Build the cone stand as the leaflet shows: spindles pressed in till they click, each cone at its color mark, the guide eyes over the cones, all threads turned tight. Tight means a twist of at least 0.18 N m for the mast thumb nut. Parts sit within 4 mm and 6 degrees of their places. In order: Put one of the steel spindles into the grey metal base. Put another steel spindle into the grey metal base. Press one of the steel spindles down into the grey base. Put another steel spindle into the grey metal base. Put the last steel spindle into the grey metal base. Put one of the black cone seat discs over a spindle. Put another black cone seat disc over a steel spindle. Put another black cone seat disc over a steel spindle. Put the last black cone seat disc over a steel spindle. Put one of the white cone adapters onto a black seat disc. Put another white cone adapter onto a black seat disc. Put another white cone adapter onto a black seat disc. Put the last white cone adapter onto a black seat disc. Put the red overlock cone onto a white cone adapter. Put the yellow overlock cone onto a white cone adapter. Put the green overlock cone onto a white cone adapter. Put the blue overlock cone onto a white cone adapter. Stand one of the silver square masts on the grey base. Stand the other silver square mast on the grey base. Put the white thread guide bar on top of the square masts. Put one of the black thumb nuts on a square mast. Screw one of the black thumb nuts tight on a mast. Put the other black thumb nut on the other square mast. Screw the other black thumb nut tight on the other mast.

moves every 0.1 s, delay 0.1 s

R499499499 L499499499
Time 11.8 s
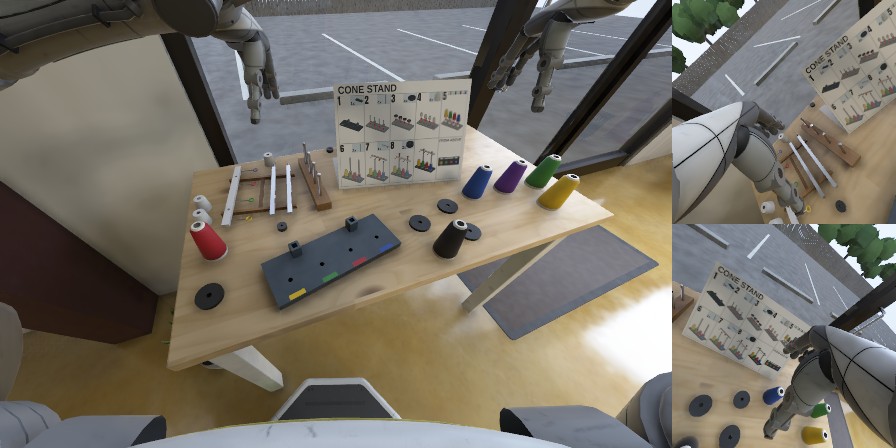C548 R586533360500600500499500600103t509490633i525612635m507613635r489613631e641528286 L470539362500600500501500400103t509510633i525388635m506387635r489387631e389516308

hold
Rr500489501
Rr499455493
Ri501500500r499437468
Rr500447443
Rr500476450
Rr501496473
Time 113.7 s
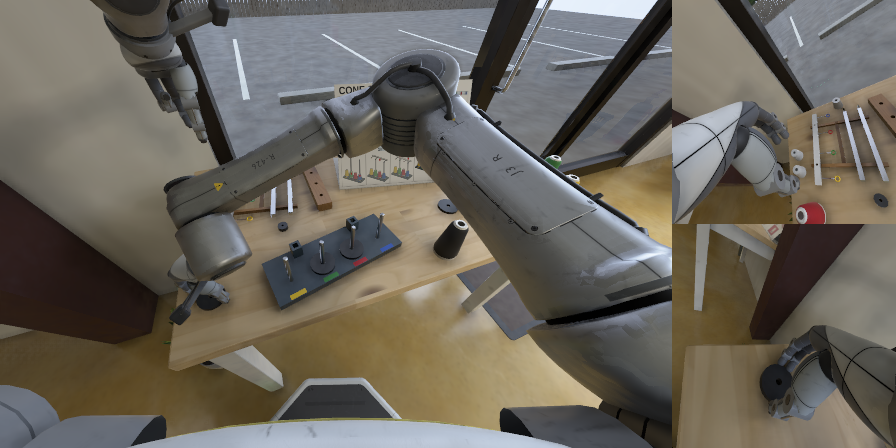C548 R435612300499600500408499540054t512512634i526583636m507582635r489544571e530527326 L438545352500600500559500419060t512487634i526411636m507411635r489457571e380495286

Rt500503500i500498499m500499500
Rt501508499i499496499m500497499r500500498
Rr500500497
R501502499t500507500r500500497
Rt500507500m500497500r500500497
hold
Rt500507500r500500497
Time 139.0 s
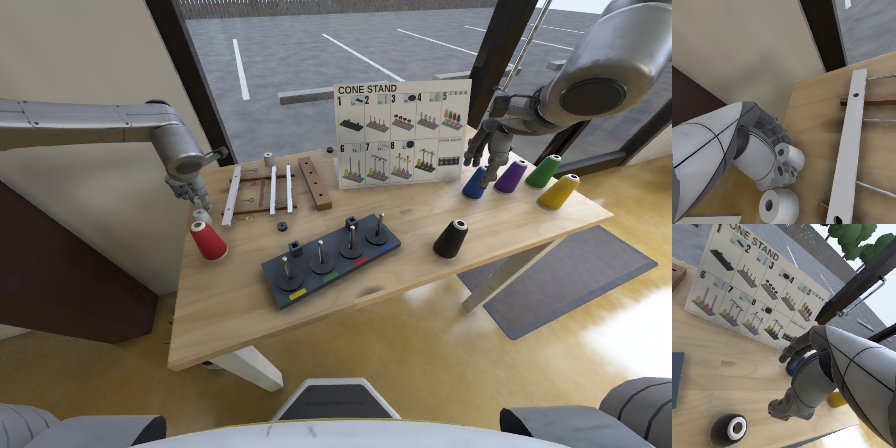C548 R577565345501600500516500599060t512512634i526589636m507589635r489543571e644507268 L404609370500600500582500442034t514474634i525424635m507424635r489457571e372523295

Li500504500m500504500
Lt500501500i500504500m500502500
Lt500497499i500501499r500500499
Lt501491498i500502499m500502499r500500497
Lt501490498
Lt501491499i499503500m500503499r500500497
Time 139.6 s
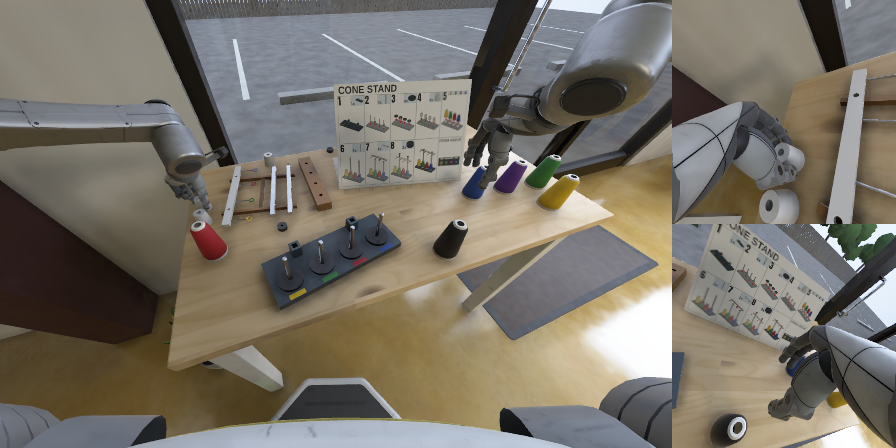C548 R577565345501600500516500599060t512512634i526589636m507589635r489543571e644507268 L404609370500600500582500442029t515473634i526427635m507427635r489457570e372523295

Lt500493499m500504499r500500497
Lt500493498i499504499r500500497
Lt500493498r500500497
Lt500493498r500499497
hold
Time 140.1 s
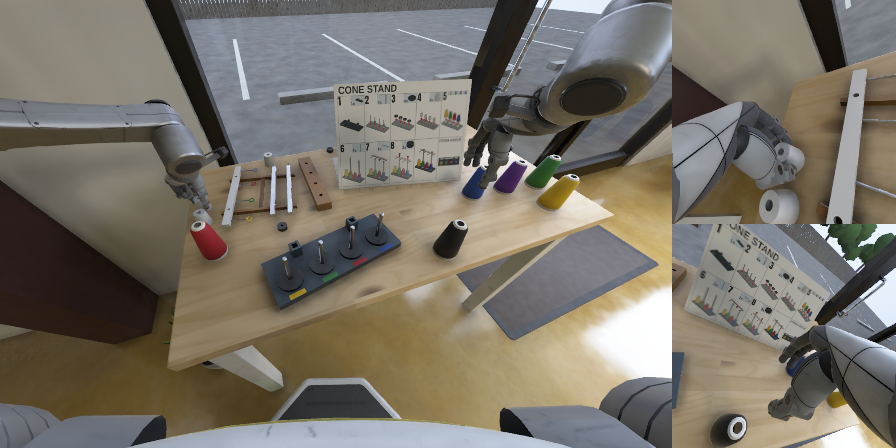C548 R577565345501600500516500599060t512512634i526589636m507589635r489543571e644507268 L404609370500600500582500442028t515472634i525427635m507427635r489456565e372523295

Lt500492499r500499497
L500494499
L500486499500501500500
L503476497500503500500t500492498r500499499
L510467493500505500500
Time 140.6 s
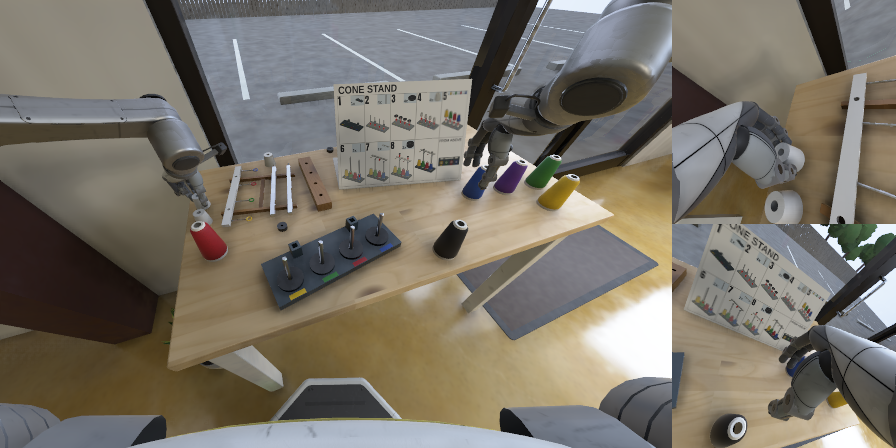C548 R577565345501600500516500599060t512512634i526589636m507589635r489543571e644507268 L404607370500600500581500442028t515472634i525427635m507427635r489455561e372522294

L520464488500506500500t500493498r499498499
L530466482500506500500t500493498
L538474477500507500500t500493498e508484502
L544481475500508500500t500493498
L546485474499508500500t500493499
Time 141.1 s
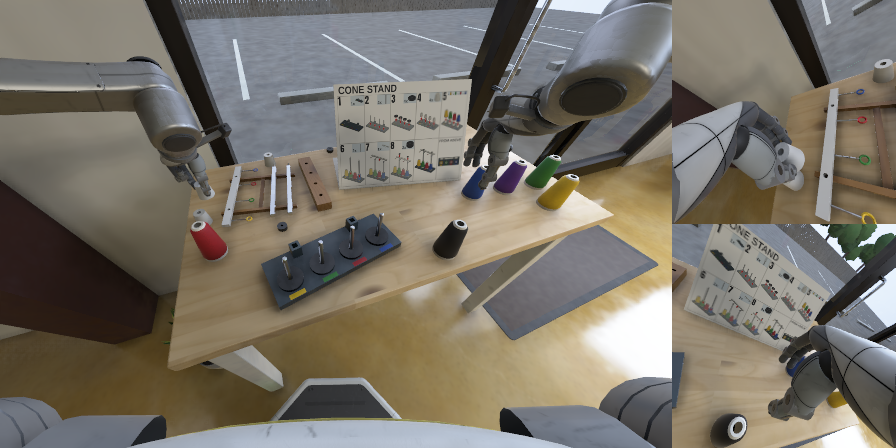C548 R577566345501600500516500599060t512512634i526589636m507589635r489543571e644507268 L419589361499600501574501432028t515472634i525427635m507427635r488453560e372513291

L547487473499507500500t500493499
L547488473499507500500t500493499
L547489472499508499500t500492498m500504498
L548488472499508499500t500492498e525488518
L547488472499508500500t500492498e530487520
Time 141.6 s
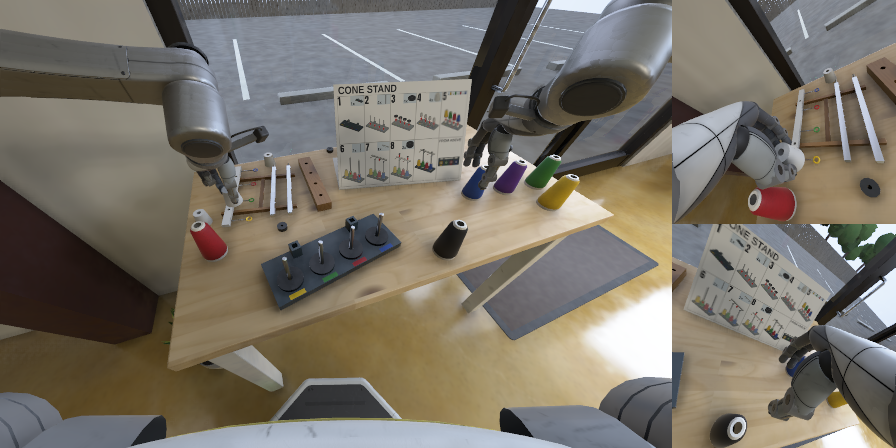C548 R577566345501600500516500599060t512512634i526589636m507589635r489543571e644507268 L444582347500600501563501422028t515472634i525427635m507427635r488453560e381508297

L547488473500508500500t500493499e532488521
L547489473499508499500t500493499e534488520
L547489472499507499500t500493499
L547488472499507500500t500492498
L547488473499508500500t500492498
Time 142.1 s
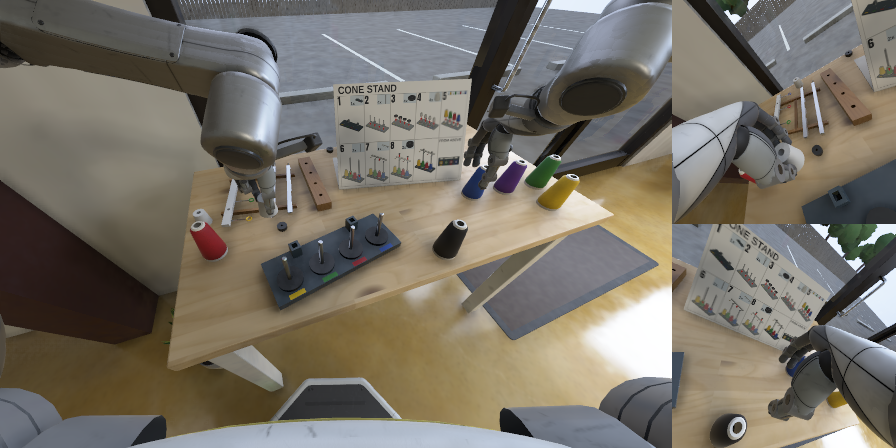C548 R577566345501600500516500599060t512512634i526589636m507589635r489543571e644507268 L467577334500600501553501415028t515472634i525427635m507428635r488453560e399500308

L546489473500508499500t500492498
L544493474500507499500t500492498
L539501476499507500500t500492498
L529510482499506500500t500492498
L515516491500504499500t500493498
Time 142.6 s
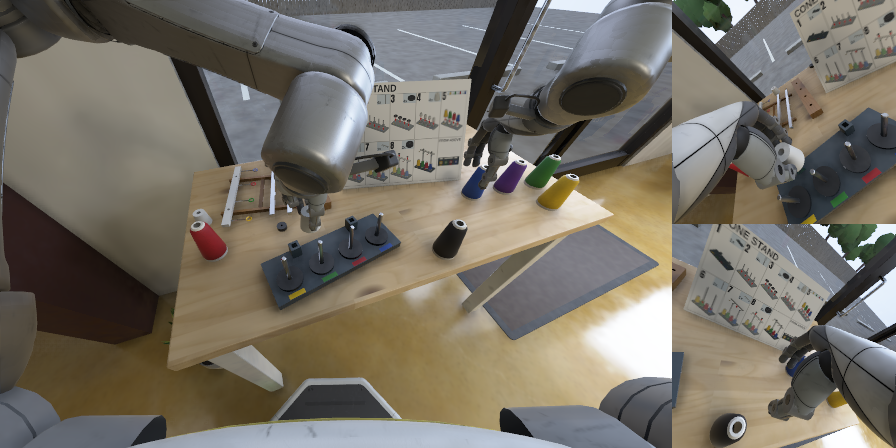C548 R577566345501600500516500599060t512512634i526589636m507589635r489543571e643507269 L491573320499600501540501408028t515472634i525427635m507427635r488453560e424495316

L504516497t500493498e508508506
L499512498500501499500t500492498e503506504
L499507498t500492499e501504503
Lt499492499
Lt499492499
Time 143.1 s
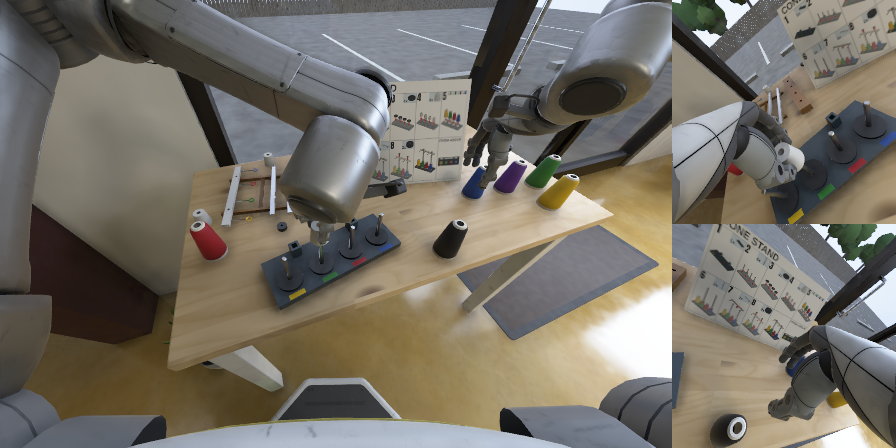C548 R577565345501600500516500599060t512512634i526589636m507589635r489543571e643507268 L495580317500600501536501407028t515472634i525427635m507428635r488453560e430498319

Lt499492498
Lt499492498
Lt499492498
Lt499492498
L498500499t499492498
Lt499492498
Lt499492498
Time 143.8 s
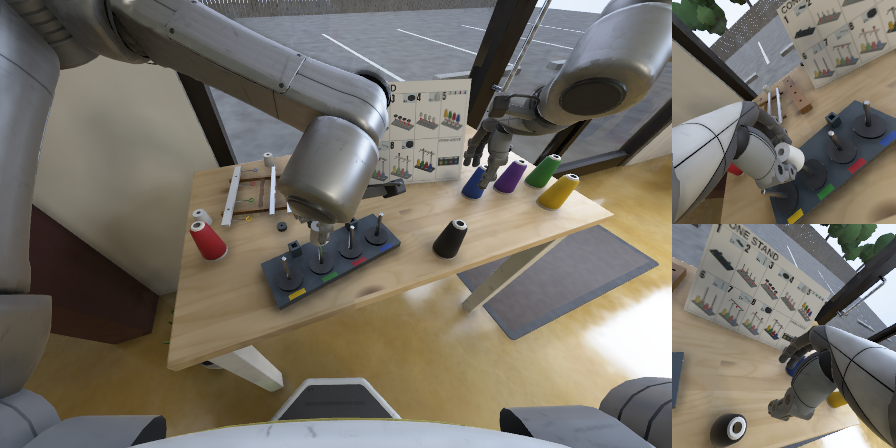C548 R577566345501600500516500599060t512512634i526589636m507589635r489543571e643507268 L495580317500600501536501407028t515472634i525427635m507427635r488453560e430498319

Lt499492498
Lt499492498
Lt499492498
L499500498t499492498
L499502498t499492498
L500502498t499492498
L500502499t499492498
L499504499t499492498
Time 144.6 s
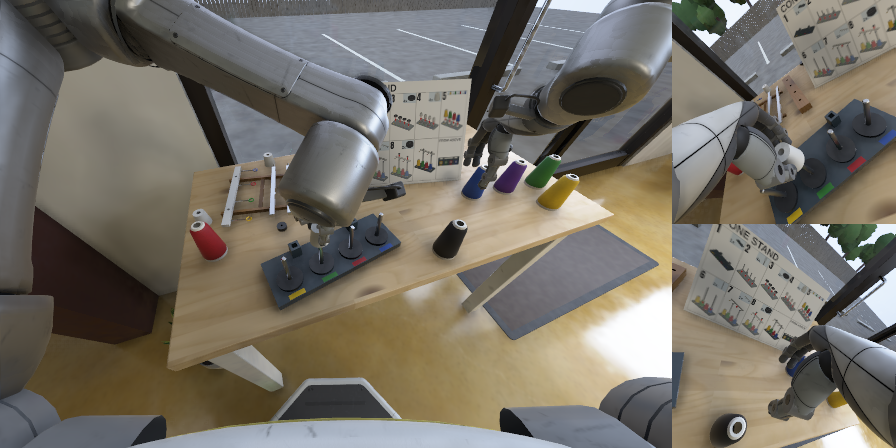C548 R577566345501600500516500599060t512512634i526589636m507589635r489543571e643507268 L495581317500600501536501407028t515472634i525427635m507428635r488453560e430498319

L499506499t499492498
L499507499t499492498
L499508498t499492498
L499512498t499492498
L499515499t499492498
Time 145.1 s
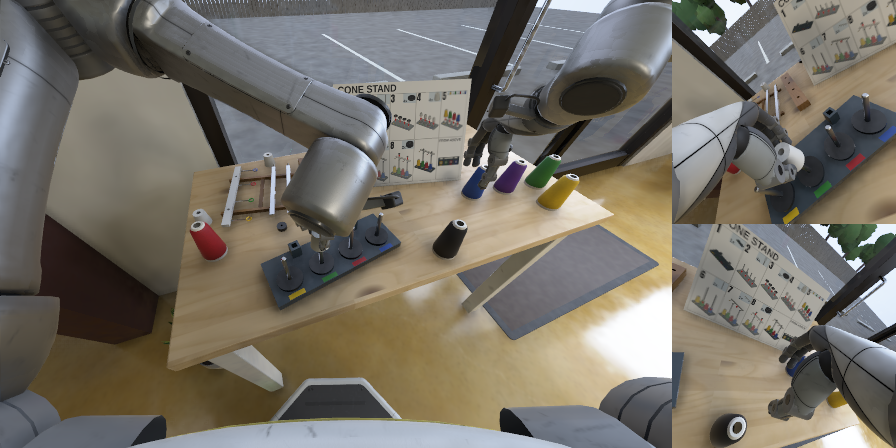C548 R577566345501600500516500599060t512512634i526589636m507589635r489543571e643507268 L495585317500600501536501407028t515472634i525427635m507428635r488453560e432501321

L499519499t499492499i500503500
L499521499t499493499
L499520499t499492498
L499518499t499492498
L499516499t499492498
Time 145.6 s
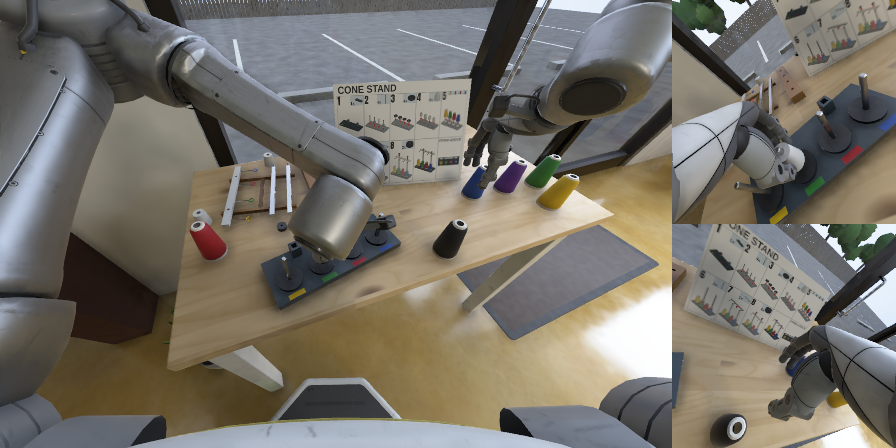C548 R577566345501600500516500599060t512512634i526589636m507589635r489543571e643507268 L495596317500600501536501407028t515472634i526427635m507427635r488453560e435508324

L499513498t499493498m500503499
L499508499t499493498
L499505499t499493498
Lt499493499
L499501499t499493499
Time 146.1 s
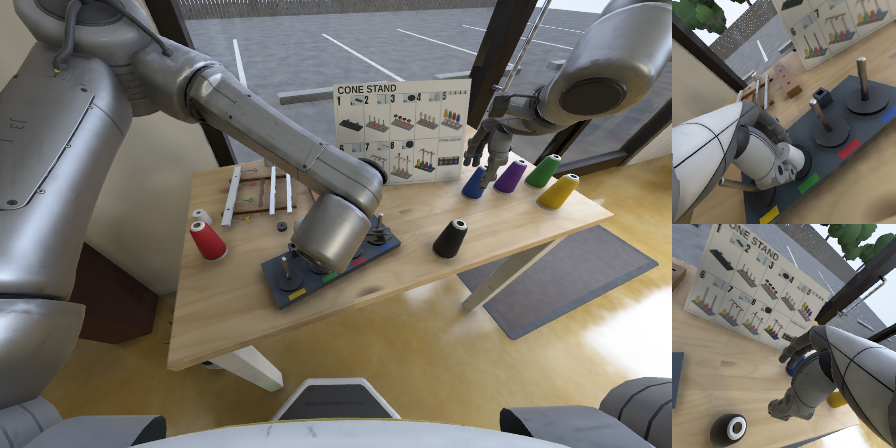C548 R577566345501600500516500599060t512512634i526589636m507589635r489543571e643507268 L495602317500600501536501407028t515472634i526427635m507427635r488453560e437513326

Lt499493499
Lt499492498
Lt499492498
Lt499493498
Lt499495499
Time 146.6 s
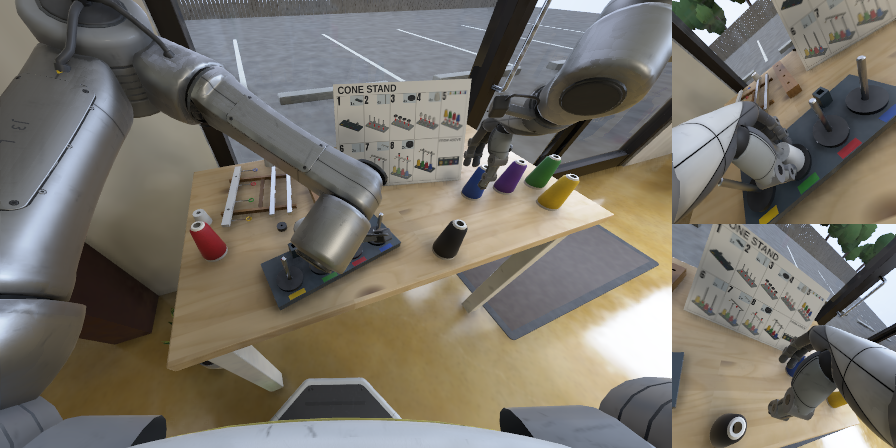C548 R577566345501600500516500599060t512512634i526589636m507589635r489543571e643507268 L495602317500600501536501407028t515471634i526427635m507427635r488453560e437513326

Lt500498500i500501500m500501500
Lt500501500i500499500m500499500
hold
Li500499500m500499500
Lt500501500i500499500m500499500
Lt500503500i500497500m500497500
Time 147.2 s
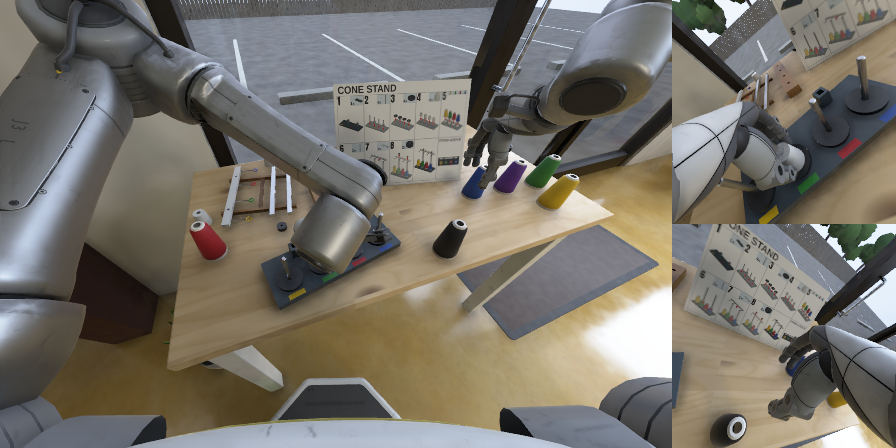C548 R577566345501600500516500599060t512512634i526589636m507589635r489543571e643507268 L495602317500600501536501407031t515473634i526426636m507426635r488453560e437513326

Lt499505500i500495500m500495500r500501503
Lr501503507
Lr501503507
Lr500502507
hold
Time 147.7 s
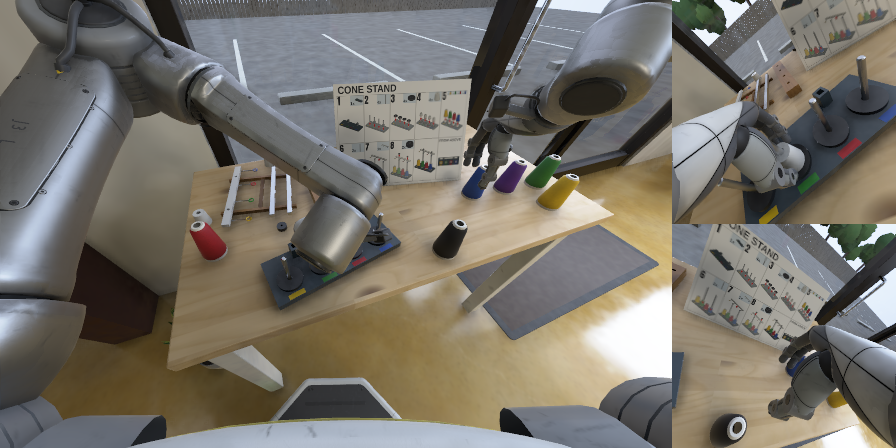C548 R577566345501600500516500599060t512512634i526589636m507589635r489543571e643507268 L495602317500600501536501407041t514478634i526421636m507421635r489456567e437513326

L499497499r500500503
L499485499
L499471499
L499457500500501500500
L497451503
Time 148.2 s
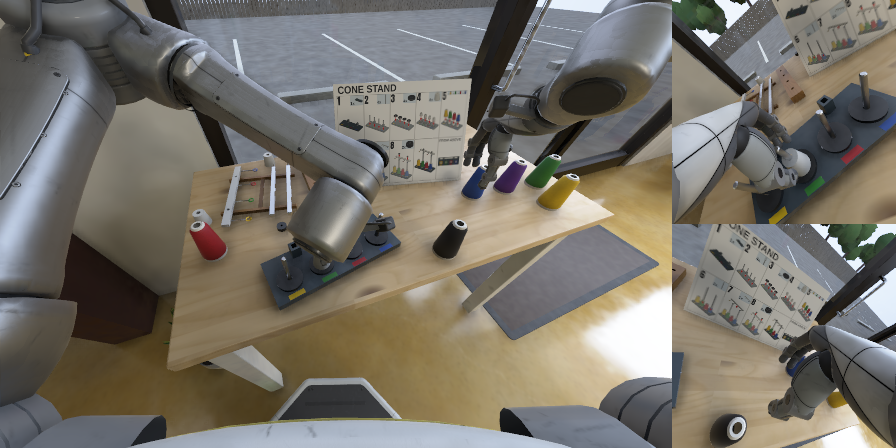C548 R577566345501600500516500599060t512512634i526589636m507589635r489543571e643507268 L495594317500600501536501407041t514478634i526421636m507421635r489456571e435508324

L490460518500502500500
L482476535499503500500
L477491546499503500500e455503489
L475501549500503499500e461509491
L475504550501503500500
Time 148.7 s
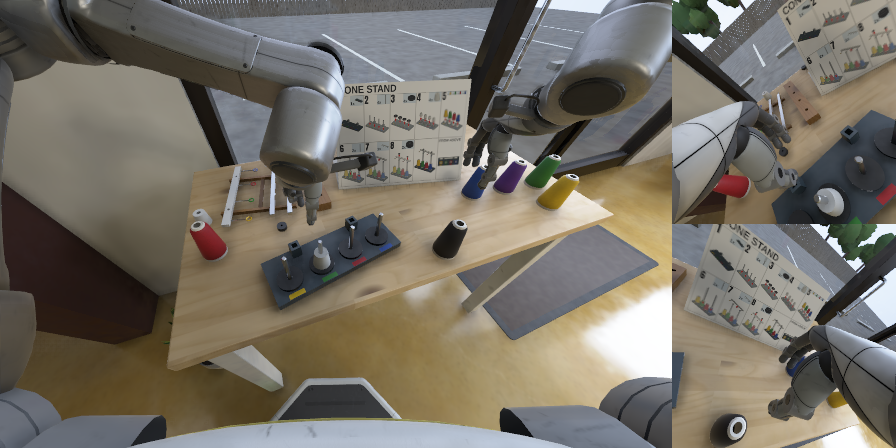C548 R577566345501600500516500599060t512512634i526589636m507589635r489543571e643507268 L488579333500600500532500405041t514478634i526421636m507421635r489456571e417500317

L475505549501503500500
L475505549501503500500
L475505549501503499500
L475506549501503499500
L475506549502503500500
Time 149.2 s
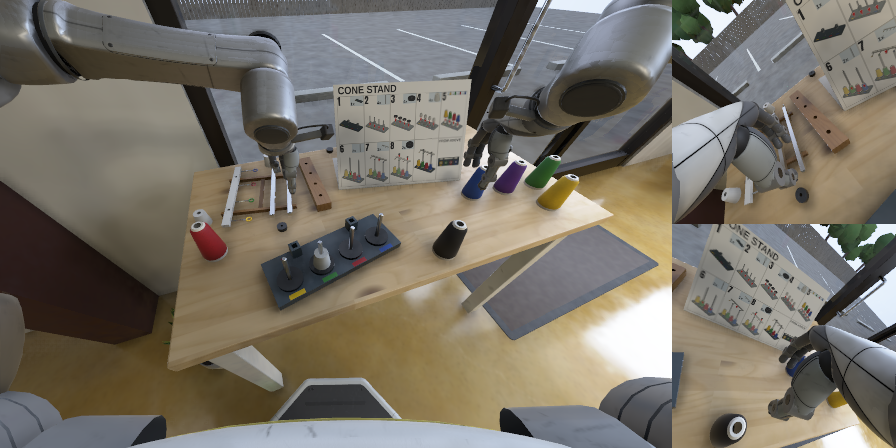C548 R577566345501600500516499599060t512512634i526589636m507589635r489543571e644507268 L475582361500600499526499403041t514478634i526421636m507421635r489456571e401507313

L475505550502503500500
L475505550501503499500
L475506549501503499500
L475506549502503500500e502514506
L476506549502503500500
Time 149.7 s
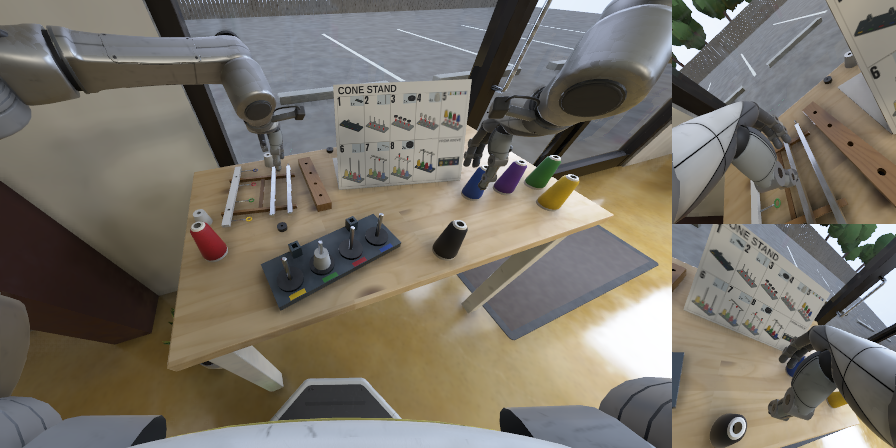C548 R577566345501600500516499599060t512512634i526589636m507589635r489543571e644507268 L462585388500600499520499402041t514478634i526421636m507421635r489456571e396515313

L476505550
L476506549501502500500
L476506549501503500500
L476508549502503500500
L478511546502503500500
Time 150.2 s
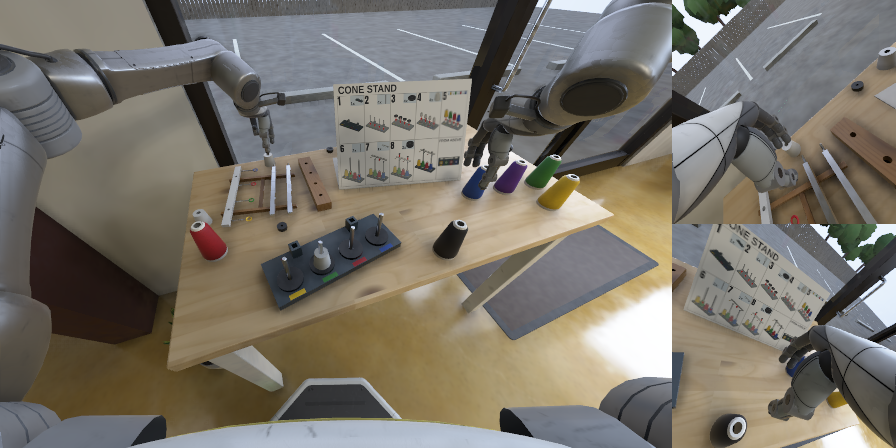C548 R577566345501600500516499599060t512512634i526589636m507589635r489543571e644507268 L449588415500600499515499401041t514478634i526421636m507421635r489456571e401524319

L484518535502503500500
L489524521
L495522509502501500500
L499515502
L501508499
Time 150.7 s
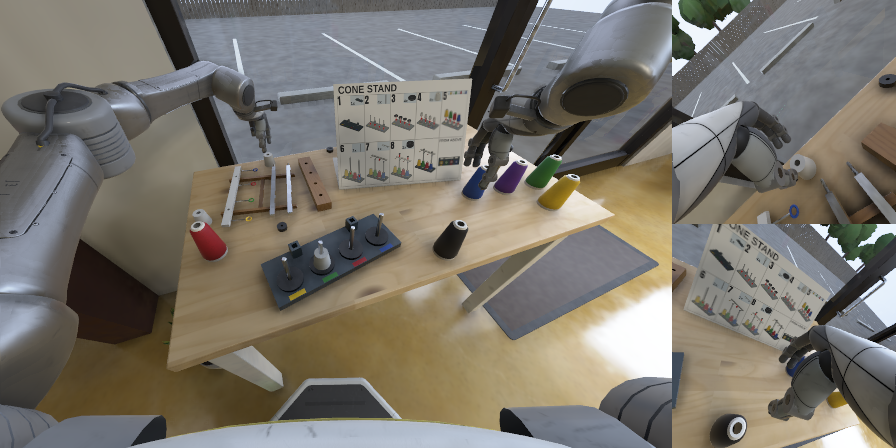C548 R577566344501600500516500599060t512512634i526589636m507589635r489543571e644507268 L442598429500600500511500401041t514478634i526420636m507421635r489456571e410536324

hold
hold
hold
L499506498
L499512497
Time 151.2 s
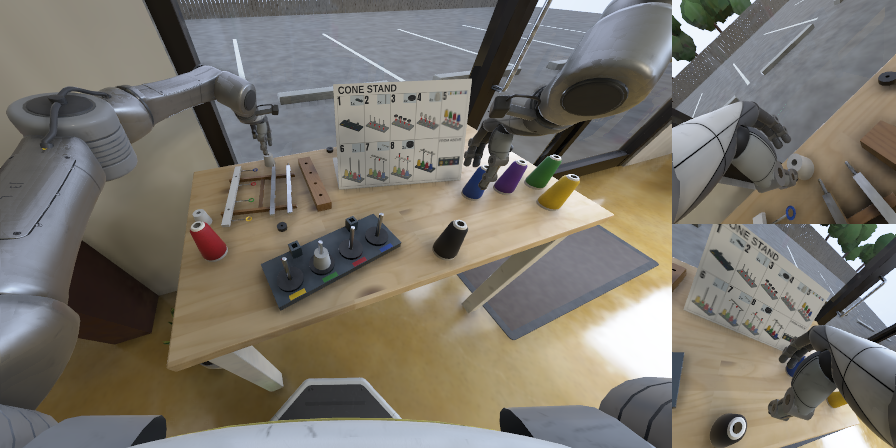C548 R577566344501600500516500599060t512512634i526589636m507589635r489543571e644507268 L443599429500600501511501401041t514478634i526420636m507421635r489456571e410538325

L499516497
R499499499 L499517498
L500515498
L500511498
L500507499
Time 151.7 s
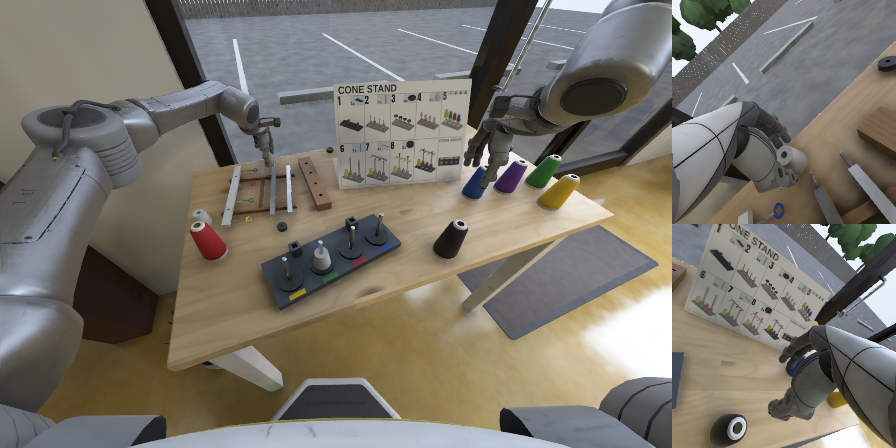C548 R577566344501600500516500599060t512512634i526589636m507589635r489543571e644507268 L443608429500600500511500401041t514478634i526420636m507421635r489456571e410542325

L499504499
hold
hold
hold
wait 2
L501498498
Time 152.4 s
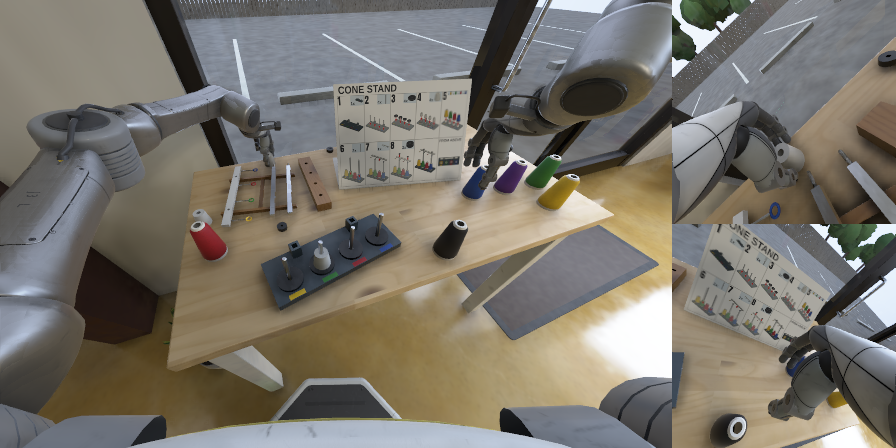C548 R577566344501600500516500599060t512512634i526589636m507589635r489543571e644507268 L442610429500600501511501401041t514478634i526420636m507421635r489456571e410543325

hold
hold
L499499499
hold
Lt500499500i500503500m500501500
Lt501495500i500506500m500504500
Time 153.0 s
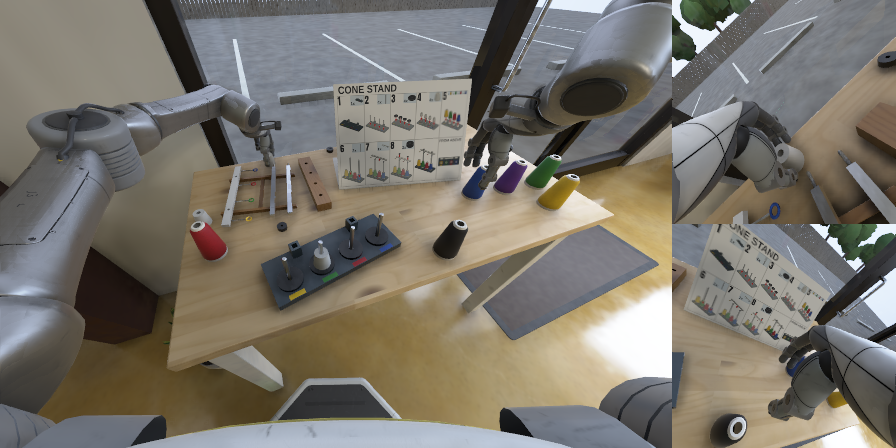C548 R577566344501600500516500599060t512512634i526589636m507589635r489543571e644507268 L443609429500600501511501401041t514478634i526421636m507421635r489456571e410543325

hold
Li500506500m500504500
Lt501497500i500506500m500504500
Lt501497500i500506499m500504500
Lt500501500i499500499m500505500
